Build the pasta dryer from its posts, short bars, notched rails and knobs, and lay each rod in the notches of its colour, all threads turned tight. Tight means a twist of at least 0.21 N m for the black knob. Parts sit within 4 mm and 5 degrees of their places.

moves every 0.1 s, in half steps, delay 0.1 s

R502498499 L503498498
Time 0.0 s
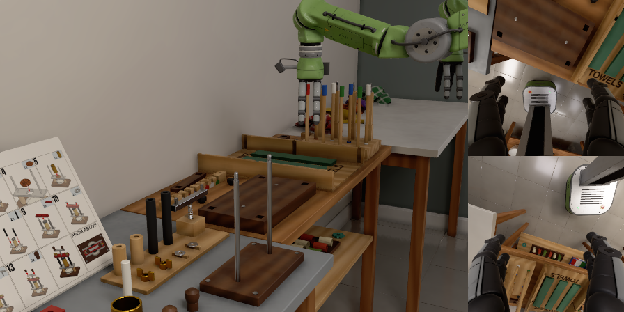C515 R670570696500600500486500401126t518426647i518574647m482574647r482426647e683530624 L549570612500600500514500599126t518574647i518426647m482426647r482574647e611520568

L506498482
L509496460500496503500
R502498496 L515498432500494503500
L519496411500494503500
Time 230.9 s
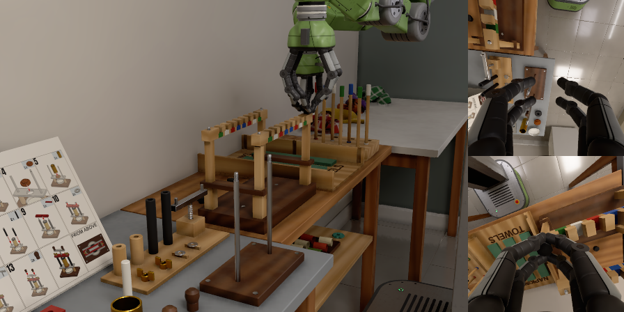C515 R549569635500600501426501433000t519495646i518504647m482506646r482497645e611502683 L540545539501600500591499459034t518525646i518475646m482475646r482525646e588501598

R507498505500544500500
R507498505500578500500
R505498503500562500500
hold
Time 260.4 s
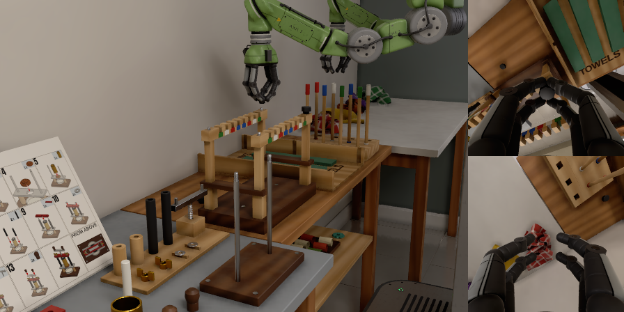C515 R600565816497600498411496455033t518475647i518525647m482524646r482475647e650526762 L519564652501600497588500547000t519509646i518493646m482492646r482509646e591529648

L502500499
L502504499
L500514497
L500518497501500502500
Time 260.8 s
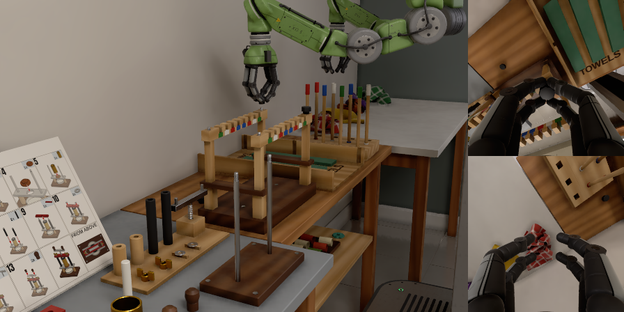C515 R600565816497600498411497455033t518475646i518525647m482524646r482475647e650526762 L519565652501600497588500547000t519509646i518493646m482492646r482509646e590529648

L500516497e501512502
L502512499500508500500e503500500
L502506499500524500500
L503502500500552500500i500498500m500498500
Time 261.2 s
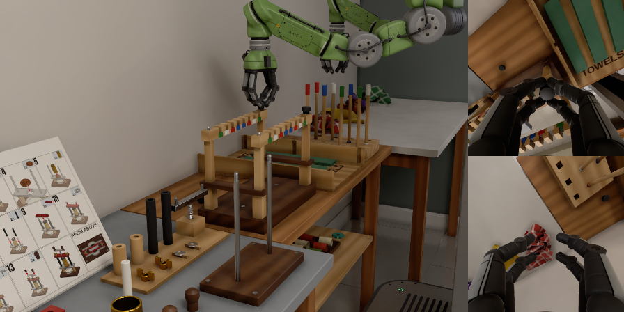C515 R600565816497600498411497455033t518475646i518525647m482524646r482475647e650526762 L518568652501600498589500545000t519508646i518493646m482493646r482509646e591531648

L503502498499584498500
L502502499500604497500
L502500499500608497500i500502500m500501500r500499500
L502500499500608497500
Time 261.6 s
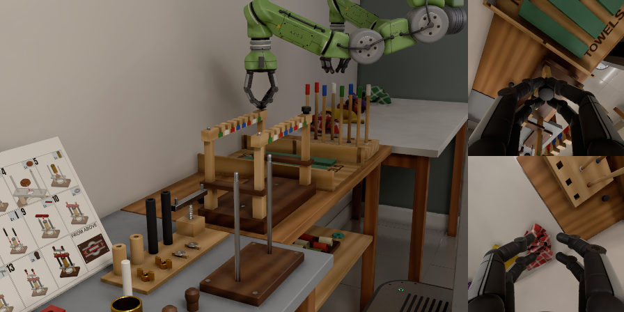C515 R600565816497600498411496455033t518475647i518525647m482524646r482475647e650526762 L518569652500600497600499492002t519508646i518490647m482491646r482509646e592529648

L502498499500610497500i500501500m500501500r500499500
L504498499500610497500i500502499m500501500
L504500499500610497500
L502500499500608497500
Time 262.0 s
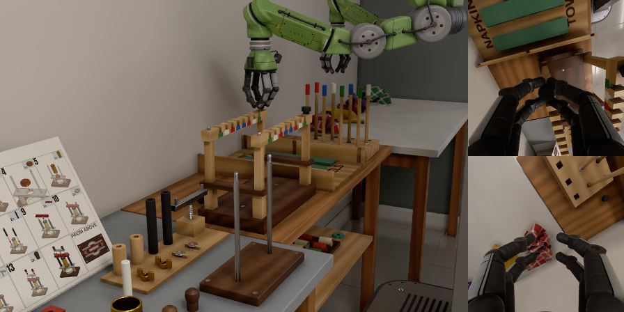C515 R600565816497600498411497455033t518475646i518525647m482524646r482475647e650526762 L519569652501600497564498423002t519508646i518491647m482492646r482510647e593525648

L502500499500608497500
L502500499500610497500
L502498499500610497500
L503498500502610499500
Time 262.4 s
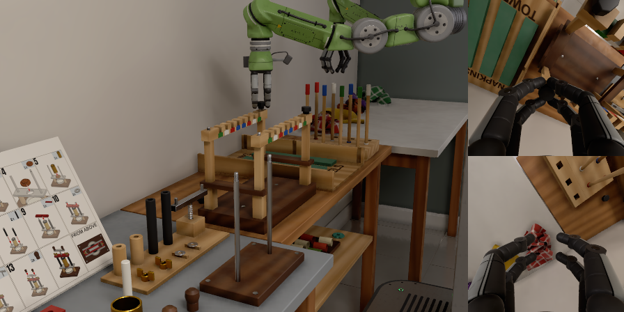C515 R600565816497600498411496455033t518475647i518525647m482524646r482475647e650526762 L519569652501600497490497401001t519508646i518491647m482493646r482510647e594521648

L503500498502610499500
L503500498500610497500e500496500
L502500499500610497500e496504501
L502500499500608497500
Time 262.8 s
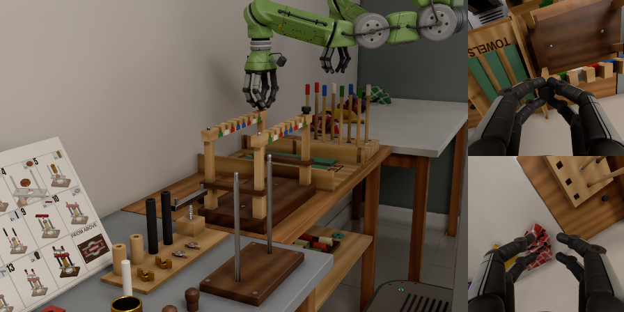C515 R600565816497600498411496455033t518475646i518525647m482524646r482475647e650526762 L519569652500600498421499438001t519508646i518491647m482493646r482510647e595519648

L502498499499608498500e498498501
L502500499499610498500e498504501
L502500499500610497500e497502500
L502500499500610497500e497500500
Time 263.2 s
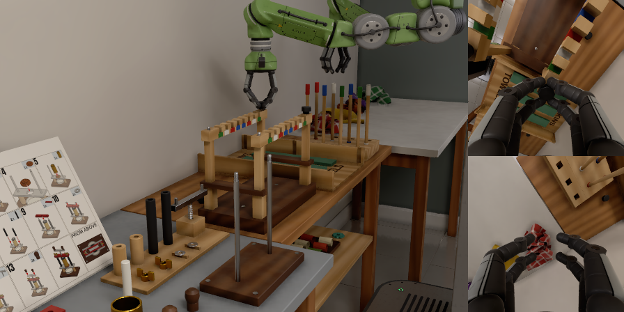C515 R600565816497600498411497455033t518475647i518525647m482524646r482475647e649526762 L519569652500600497401501513001t519508646i518491647m482493646r482510647e595519648

L502500499500610497500e498502501
L502500499500610497500e498500501
L502500499500610497500e498502501
L502500499502610499500
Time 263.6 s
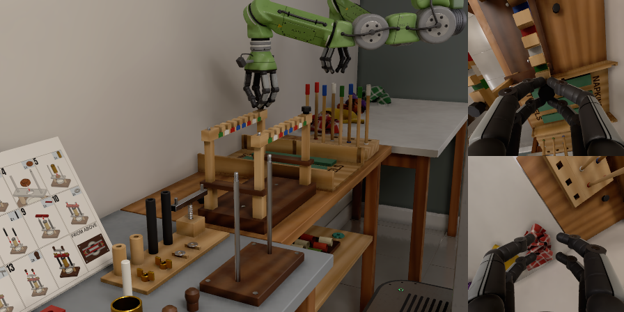C515 R600565816497600498411496455033t518475647i518525647m482524646r482475647e649526762 L519569652501600497432502574001t519508646i518491647m482493646r482510647e594519648

Re498498501 L502500499502610499500e500502500
L502500499500610497500
Re498498501 L502500499500610497500e498496501
L503500500500586497500
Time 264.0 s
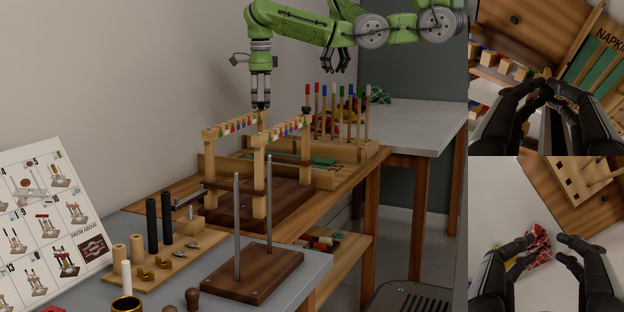C515 R600565816497600498411496455033t518475647i518525647m482524646r482475647e650526762 L519569652500600497516502599001t519508646i518491647m482493646r482510647e595519648

L502500499500544500500
L502498499500512500500
hold
hold
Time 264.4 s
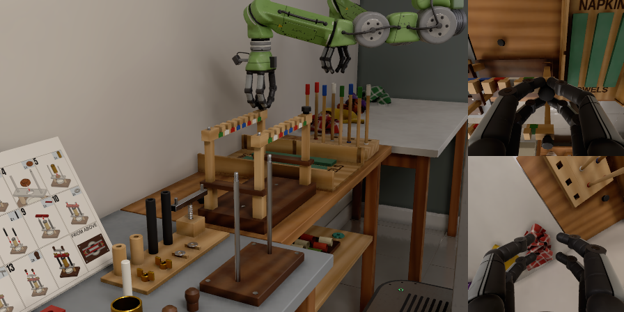C515 R600565816497600498411496455033t518475647i518525647m482524646r482475647e650526762 L519569652500600498553502585001t519508646i518491647m482493646r482510647e595518648

Lt500501501i500500499m500499500r500499500
Lt500506501i500495500m500494500r500504500
L502500499500494500500t500510501i500490501m500489501r500509500
L502500499500482500500t499510500i500489500m500488500r500510499
L502498499500446503500r500507500
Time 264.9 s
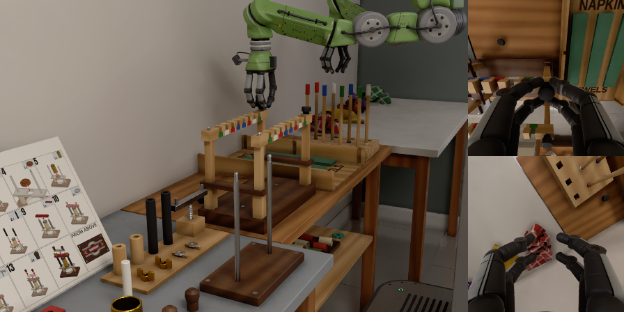C515 R600565816497600498411496455033t518475646i518525647m482524646r482475647e650526762 L519569652501600498551502586011t519514647i518487647m482488646r482513647e595518648

L503498500500408503500t500503500i500496500
L504500499500390503500m500498500
L503498498500388503500
L502498499500386503500
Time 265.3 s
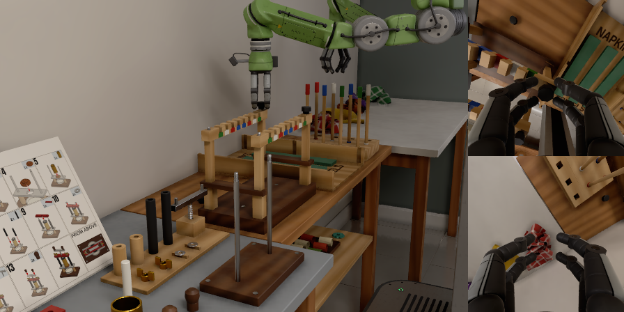C515 R600565816497600498411496455033t518475647i518525647m482524646r482475647e650526762 L519569652500600497497503600025t519520647i518480647m482480646r482520647e594521648

L502498499500386503500
L502498499500386503500
L502498499500386503500
L503498500500386503500
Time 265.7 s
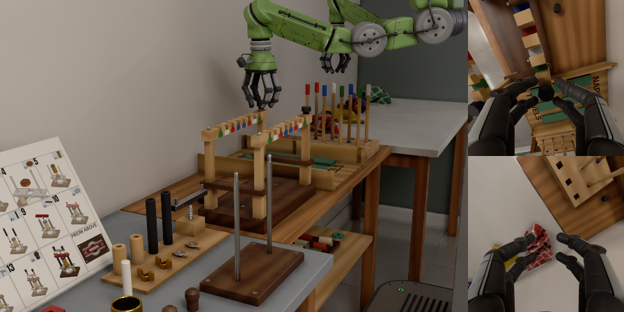C515 R600565816497600498411496455033t518475647i518525647m482524646r482475647e650526762 L519569652501600497424502565025t519520647i518479647m482480646r482520647e593525648

L503500500500388503500e497510500
L502500499500386503500
L502498499500386503500e497502500
L502498499500386503500e498496501
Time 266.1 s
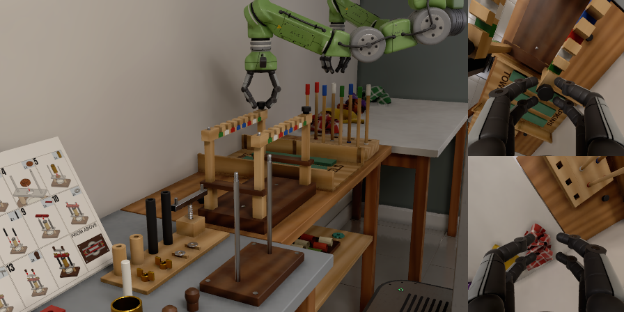C515 R600565816497600498411496455033t518475647i518525647m482524646r482475647e650526762 L519569652500600498401500488025t519520647i518479647m482480646r482520647e592528648

L503498500500388503500e500496500
L504500499500388503500
L502498499500386503500e496504501
L502498499501386502500e496496501
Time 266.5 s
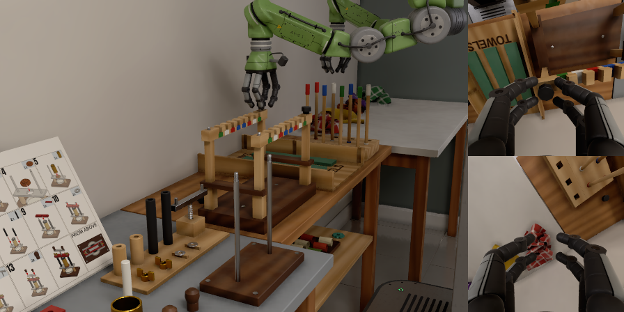C515 R600565816497600498411497455033t518475647i518525647m482524646r482475647e650525761 L519569652500600497441498419025t519520647i518479647m482480646r482520647e593529648

L502498499500386503500e498496501
L502500499500388503500e498502501
L503498500500388503500e498500501
L502498499500386503500e498498501
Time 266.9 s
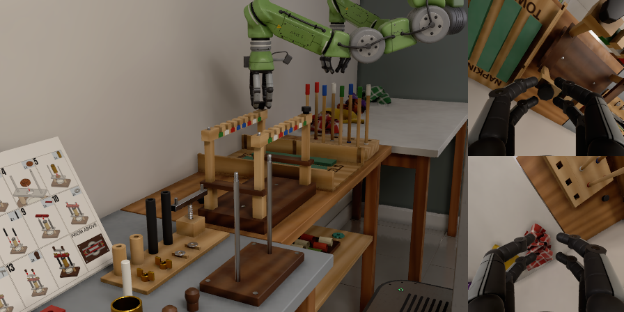C515 R600565816497600498411497455033t518475647i518525647m482524646r482475647e650525761 L519569652501600497520497402025t519520647i518479647m482480646r482520647e592528648

L502498499500386503500e498498501
L502498499501386504500e498500501
L503498500501388504500t500498500i500503500m500502500r500498500e498502501
L504498499500386503500t500497499i500505499m500503499r500496499e498502501
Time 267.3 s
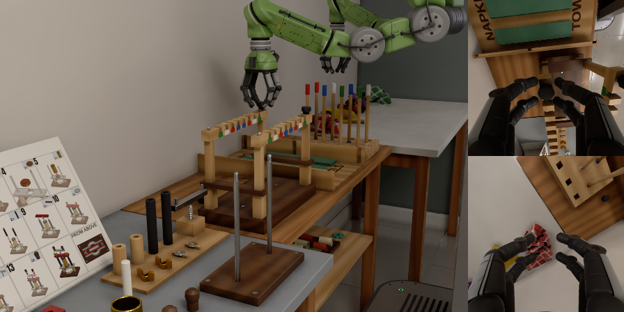C515 R600565816497600498411496455033t518475646i518525647m482524646r482475647e650525761 L519569652500600497586498449025t519520647i518479647m482480646r482520647e592528648

L503500498500386503500t500492497i500512496m500511497r500488496e497500502
L502498499500386503500t500497500i500503500m500503501r500497500
L502498499500394503500t500496499i500506498m500505499r500495498
L502498499500432503500t500489496i500516494m500515494r500485494
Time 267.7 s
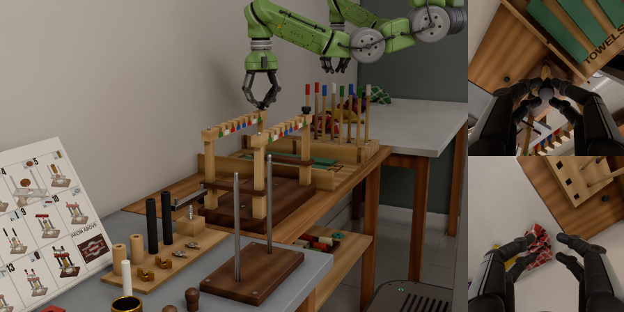C515 R600565816497600498411496455033t518475647i518525647m482524646r482475647e650525761 L519569652501600497596500529011t519514645i518488645m482486645r482512645e592529648

Lt500498501i500502501m500502501r500498501
L502498499500500500500t500500502i500499503m500499503r500502503
L503498500502514499500t500502501i500500501m500500501r500500501
L503500500502552499500t500488495i500518492m500518491r500482492
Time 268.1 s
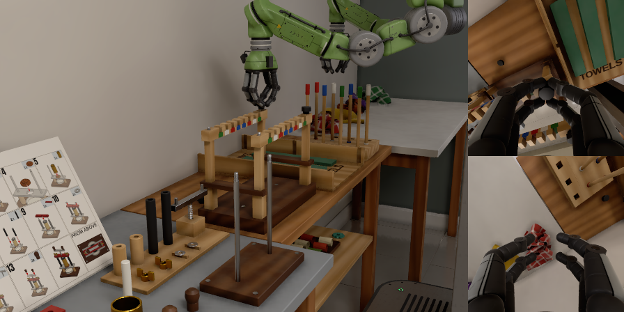C515 R600565816497600498411497455033t518475647i518525647m482524646r482475647e650525761 L519568652500600497583501555004t519511646i518491645m482490646r482509645e592530648

L502500499502590499500t500479488i500530481m500531481r500470482
L502498499500610497500t500481490i500527483m500526484r500473484
L503498498499614498500t499486493i500523487m500522488r500477487
L502498499499614498500t499488494i500520489m500519490r500479489
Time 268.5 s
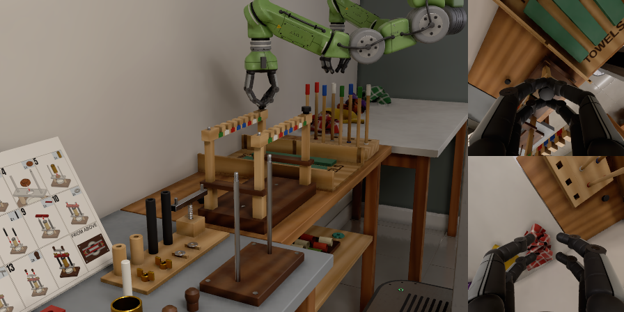C515 R600565816497600498411497455033t518475647i518525647m482524646r482475647e650525761 L519569652501600498600499503000t519506643i518496644m482496643r482506644e592528648

L503498500500614497500t499505503i500497502m500496503r500503502
L502498499500614497500t500499500i500506498m500505498r500494498
L503500498500614497500t500503502i500496502m500496502r500503502
L503500498500614497500t500499500i500502499m500502499r500496499
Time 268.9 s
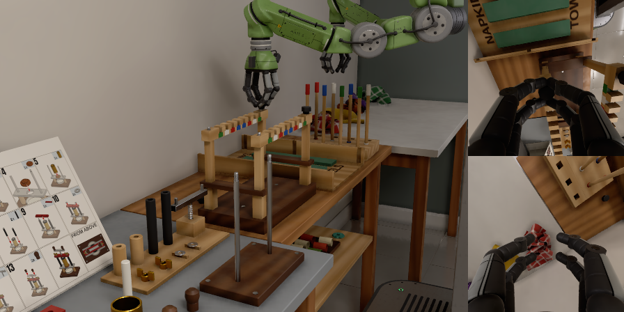C515 R600565816497600498411496455033t518475647i518525647m482524646r482475647e650525761 L519568652500600497570498428000t519508645i518494645m482494645r482507645e593524648

L502500499500614497500t500495498i500509496m500508497r500490496
L502502499500614497500t499493497i500511495m500510496r500488495
L502500499500614497500t499496498i500508496m500507497r500492496
L502500499500614497500t499498499i500505498m500504498r500494497
